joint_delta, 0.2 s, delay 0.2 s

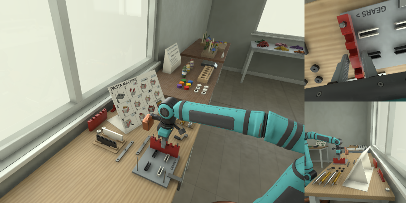R joints 8 -10 112 0 78 -8, 547 -69 75, -1 0 -100, 0 100 0, 28. Base. Camera 358 576 740, 34 -78 -53, -90 -43 6

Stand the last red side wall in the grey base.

R482504464497528539500
